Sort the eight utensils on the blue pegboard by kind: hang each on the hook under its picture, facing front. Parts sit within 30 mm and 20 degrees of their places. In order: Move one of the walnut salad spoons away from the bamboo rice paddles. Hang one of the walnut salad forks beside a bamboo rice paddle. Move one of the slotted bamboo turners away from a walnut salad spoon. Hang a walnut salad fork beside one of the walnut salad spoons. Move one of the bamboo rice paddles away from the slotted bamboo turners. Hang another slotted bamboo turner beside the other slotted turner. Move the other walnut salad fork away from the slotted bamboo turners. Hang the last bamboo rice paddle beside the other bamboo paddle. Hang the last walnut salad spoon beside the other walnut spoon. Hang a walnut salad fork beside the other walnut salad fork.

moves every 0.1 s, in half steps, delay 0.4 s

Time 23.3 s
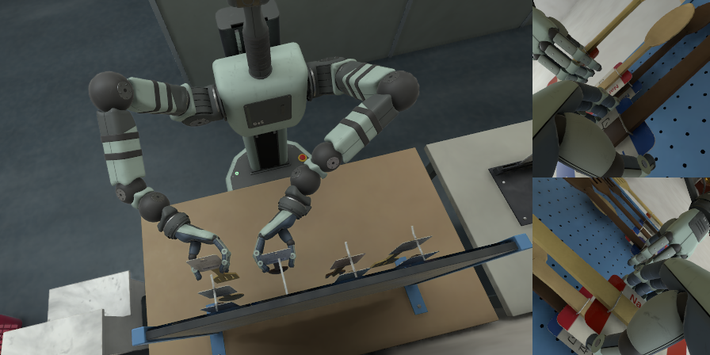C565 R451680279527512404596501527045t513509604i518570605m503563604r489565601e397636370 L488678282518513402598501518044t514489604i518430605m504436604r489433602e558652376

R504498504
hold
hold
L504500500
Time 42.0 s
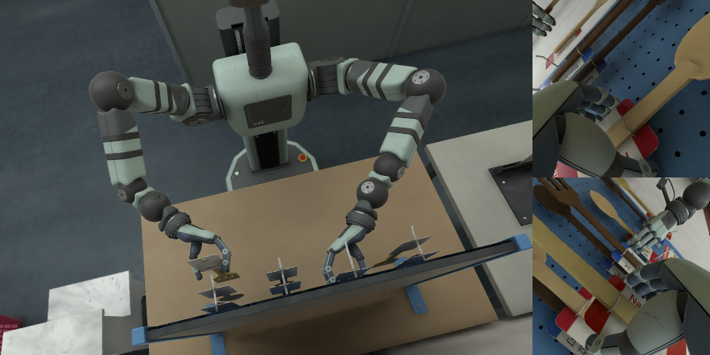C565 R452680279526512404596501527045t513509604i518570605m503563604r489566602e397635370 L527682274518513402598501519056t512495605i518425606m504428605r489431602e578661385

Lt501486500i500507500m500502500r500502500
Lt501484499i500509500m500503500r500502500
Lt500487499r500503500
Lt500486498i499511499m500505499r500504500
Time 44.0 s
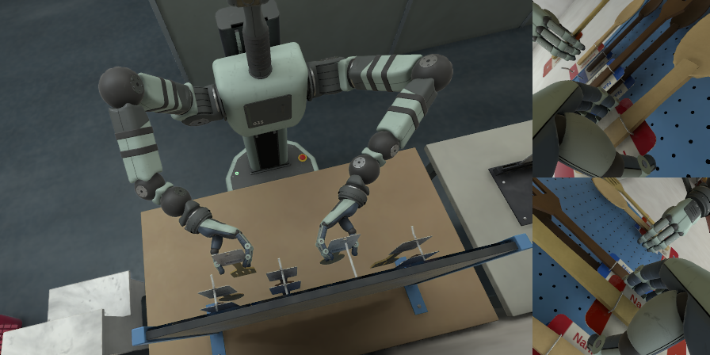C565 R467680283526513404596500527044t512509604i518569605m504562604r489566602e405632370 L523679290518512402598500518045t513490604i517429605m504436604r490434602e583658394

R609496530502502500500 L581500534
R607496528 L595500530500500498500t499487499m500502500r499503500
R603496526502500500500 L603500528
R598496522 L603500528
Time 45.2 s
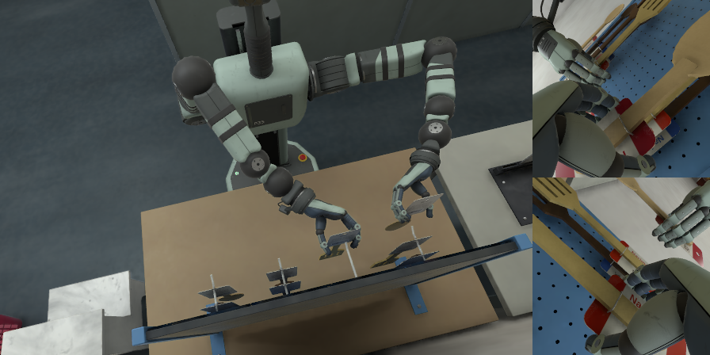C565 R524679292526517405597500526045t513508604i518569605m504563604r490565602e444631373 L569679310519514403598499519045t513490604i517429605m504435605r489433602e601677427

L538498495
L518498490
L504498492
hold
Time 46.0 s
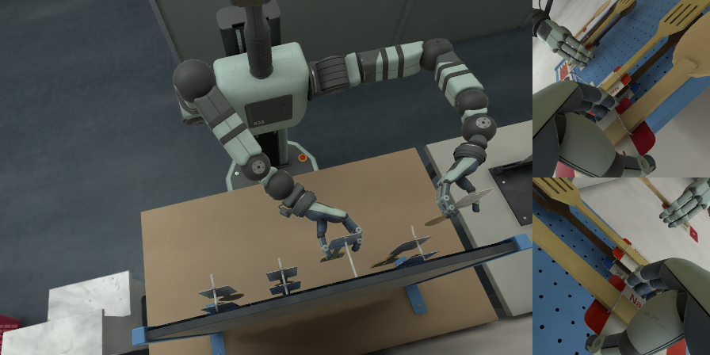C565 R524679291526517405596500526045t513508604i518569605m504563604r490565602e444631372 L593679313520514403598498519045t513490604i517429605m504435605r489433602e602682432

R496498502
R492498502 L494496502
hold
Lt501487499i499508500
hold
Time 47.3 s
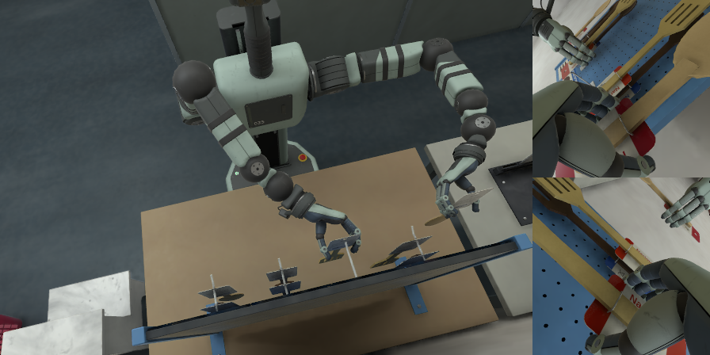C565 R523680290526517405597500526045t513508604i518569605m504563604r490565602e444632371 L592679313520514403598498520045t512490604i518429605m504435605r490433602e602682431

R500502494
hold
hold
hold
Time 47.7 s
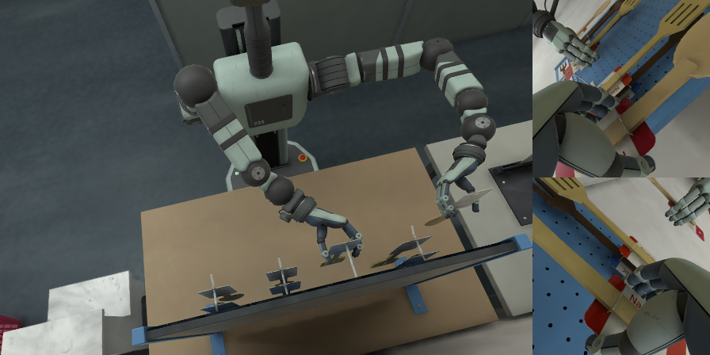C565 R524681288526517405597500526045t513508604i518569605m503563604r489565602e445633369 L592679313520514403598498520045t512490604i518429605m504435605r490433602e602682431

R498502496
R498506490
R500506478
R503502470502500502500
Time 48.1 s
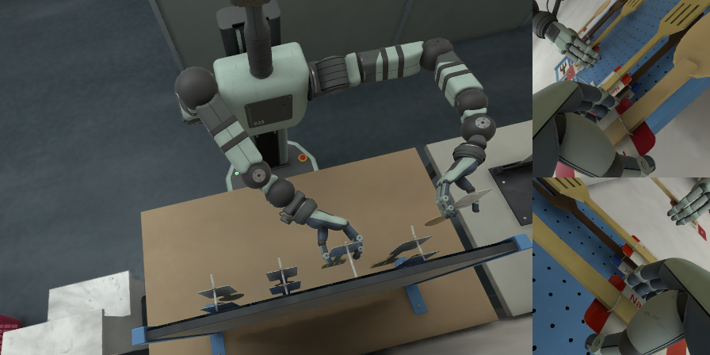C565 R524681287526517405596500526045t513509604i518570605m503563605r489565602e445633368 L592679313520514403598498520045t512490604i518429605m504435605r490433602e602682431

R505500464
R505498462502500502500t499512499i500493500
R505500470t500504500i500497500m500499500r500499500
R502500480t500499500i500501500m500501500r500501500
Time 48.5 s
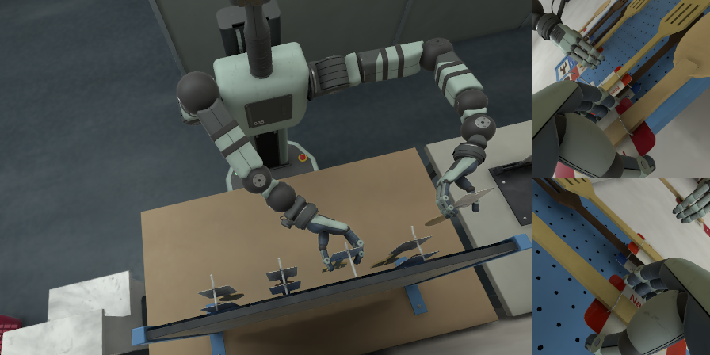C565 R525682283526517405597500526045t514509604i518570605m503563605r489565602e446635366 L592679313520514403598498520045t512490604i518429605m504435605r490433602e602682431

R498500492
R496498498i500501500m500501500r500501500
Rt501500500m500501500r500501500 Lt501486499
Rt500498500i500503500m500503500r500503500
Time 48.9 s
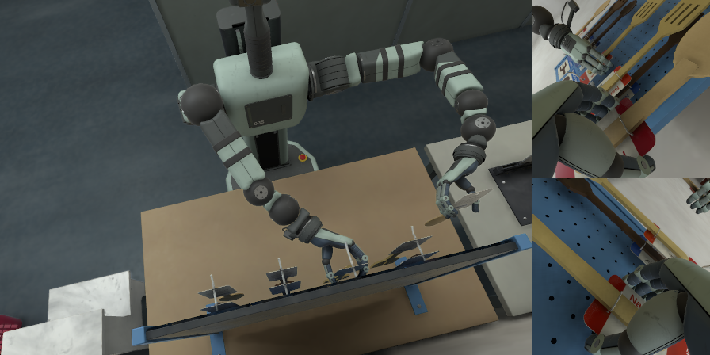C565 R526683276526519405596501526047t513507604i518570605m503563605r489566602e448639362 L592679313520515403598498520045t512490604i518429605m504435605r490433602e602682431

Rt500494500i500506500m500509500r500510500
Rt499490500i500511500m500514501r500513500
Rt499489500i500510500m500515500r500512500
R498498504t499490499i500507500m500514500r500511500
R496498510t500493499i500506499m500512500
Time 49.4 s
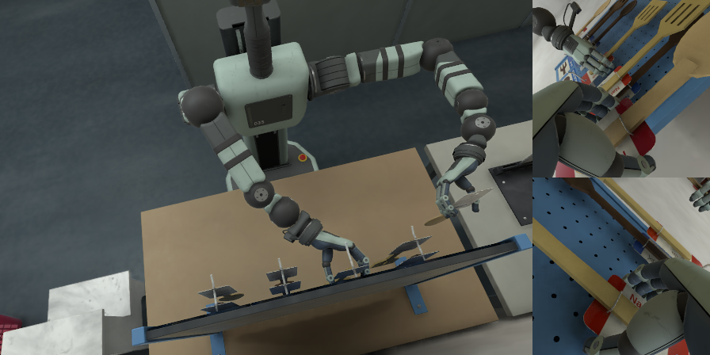C565 R526683275526519405596501526051t514505604i518573605m503565605r489568602e448639361 L592679313520514403598498520045t513490604i518429605m504435605r490433602e602682432

R494498518r500506500
R491498532r500504500
R489498546
R485498560
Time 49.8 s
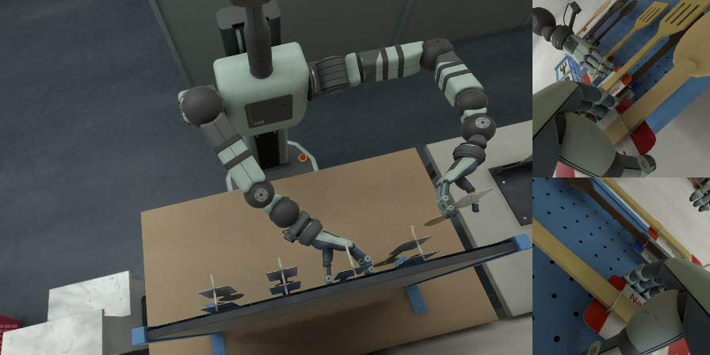C565 R526683275526519405597501526078t512493604i518585605m503582605r489583602e448639361 L592679313520514403598498520045t513490604i518429605m504435605r490433602e602682431

R487498566
R497498566e495478536
R511500560e494486522
R535500547498498500500e504498504
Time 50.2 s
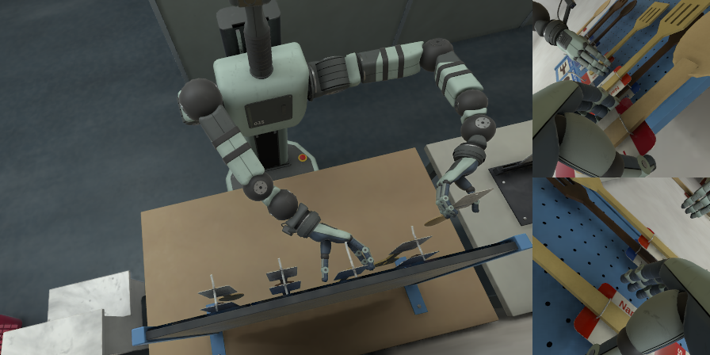C565 R525683281526519405596501526081t513489603i518589604m503590605r489590602e447636365 L592679313520515403598498520045t513490604i518429605m504435605r490433602e602682431

R557500535496498498500e516512488
R579500528496498498500e525526471
R589498524496498498500e535534465
R590498518498498498500e541538463
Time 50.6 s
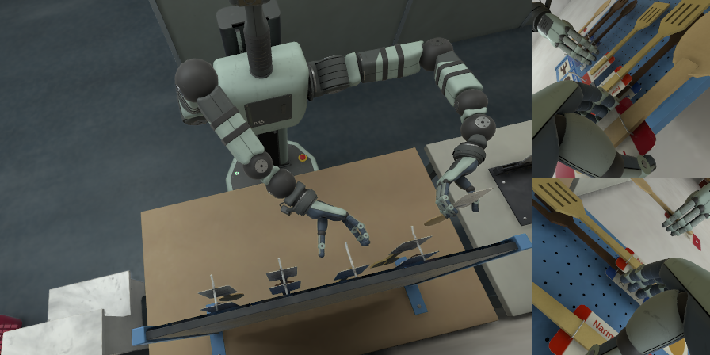C565 R525683294526519405596501526081t513489603i518589604m503590605r489590602e445631372 L592679313520514403598498520045t513490604i518429605m504435605r490433602e602682431

R582498514498498496500e549540473
R566498499e546538479
R548498487496498498500e535538477
R526498481e519530474
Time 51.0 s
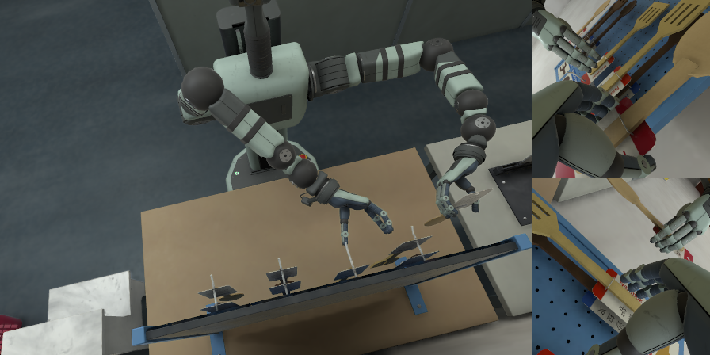C565 R538683300527516405596501528081t513489603i518589604m503590605r489590602e450635368 L592679313520515403598498520045t513490604i518429605m504435605r490433602e602682431

R508500482e506524478
R500498490e502514486
R496496498500500500500
hold
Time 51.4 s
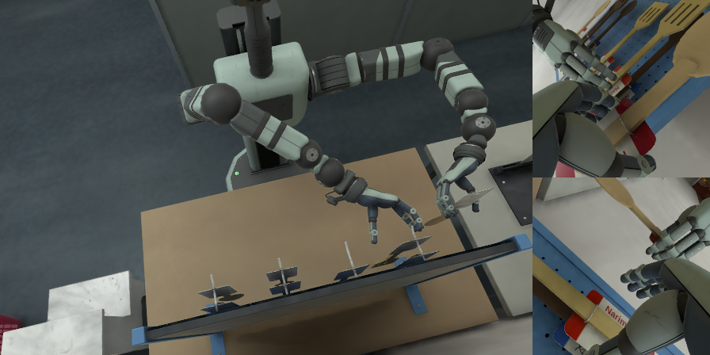C565 R556683300528514405596500529081t513489603i518589604m503590605r489590602e458643363 L593679313520514403598498520045t513490604i518429605m504435605r490433602e602682431

hold
R498500502
hold
hold
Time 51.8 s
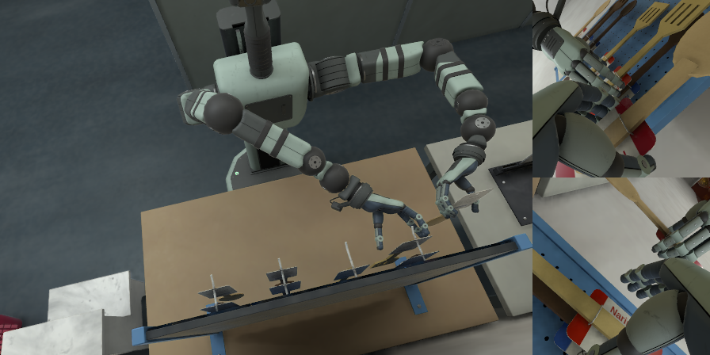C565 R557683297529513405596500529081t513489603i518589604m503590605r489590602e458645360 L592679313520515403598498520045t513490604i518429605m504435605r490433602e602682431

hold
hold
hold
hold
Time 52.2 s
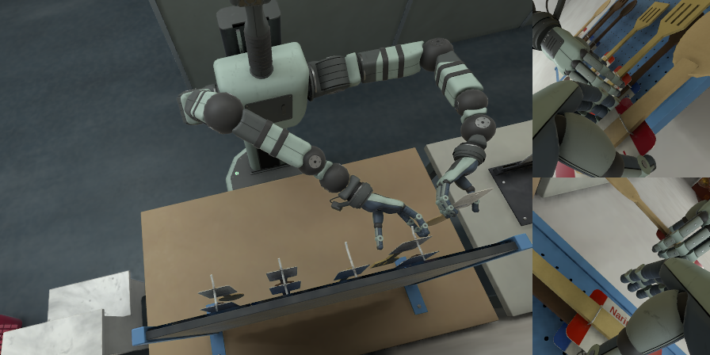C565 R557683297529514405596500529081t513489603i518589604m503590605r489590602e458645360 L592679313520514403598498520045t513490604i518429605m504435605r490433602e602682431

hold
hold
hold
Lt499487499i500508500m500503499r499503500
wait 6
R498498494
R500498486t500506501i500495501m501498500r500498500
R503500476500498500500t500509501i500492501m501495500r500495500
R503500472t500509501i500493501
R503498474t500506500i500495500m500495500r500496500
R502498482t500506500i500495500m500495500r500495500
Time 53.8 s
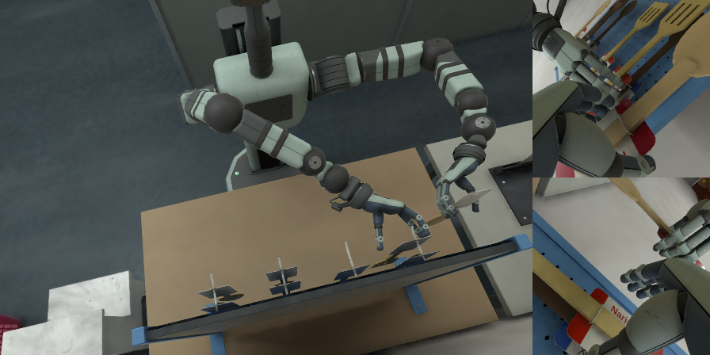C565 R557683296529513405596500529081t513490603i518589604m503590605r489590602e458645360 L592679313520514403598498520045t513490604i518429605m504436604r489433602e602682431

Rt500506500m500495500
R498498500t500506500i500495500m500495500r500495500
R496498502t500506500i500495500m500495500r500495500
Rt500506500i500495500m500495500r500495500
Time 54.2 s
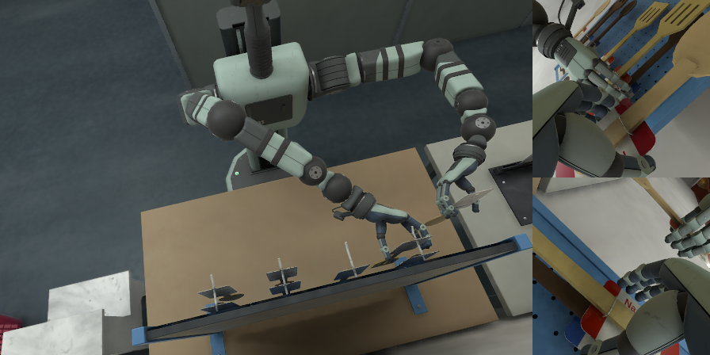C565 R559683291529514405596500530069t513500604i518579605m504584605r489584602e460648358 L592679312520515403598498520045t513490604i518429605m504436604r489433602e602682431

Rt500501500i499500500m500495500r500495500
Rt500499500i500501500m500495500r500495500
Rm500495500r500495500 Lr501504499
Rm500495500r500495500
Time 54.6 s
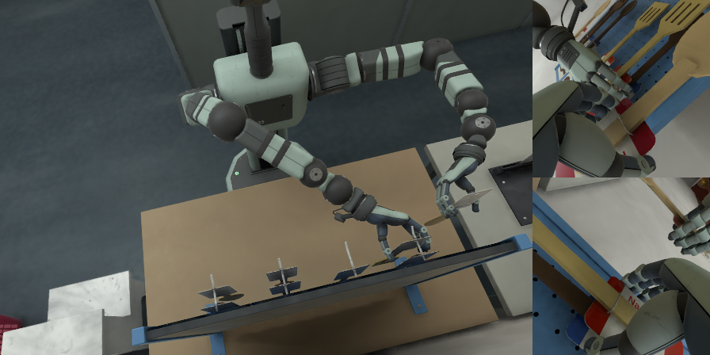C565 R559683290529514405596500530057t513506604i518574605m504577605r489578602e460649357 L592679313520514403598498520045t513490604i518429605m504436604r489433602e602682431

Rm500495500r500495500
Rm500495500r500495500
Rt500507500i500496500m500499499r500497500
Rt500513499i500493500m500499499
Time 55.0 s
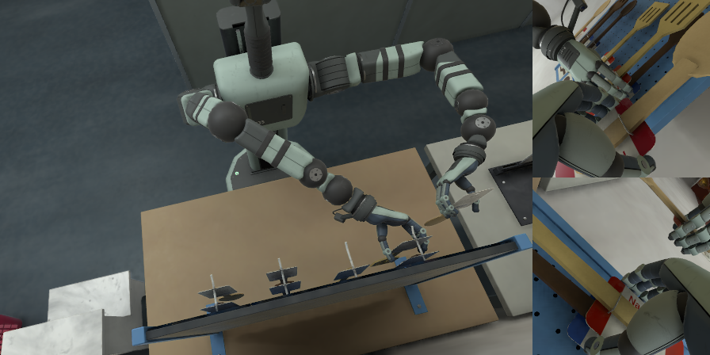C565 R559683290529514405596500530054t513506604i518575605m504571605r489571602e460649357 L592679313520514403598498520045t513490604i518429605m504436604r489434602e602682431

Rt501518498i500490500m500498499r500498500
Rt500515499r500497500
Rt500515499i499488500m500495500r500496499
Rt500514499
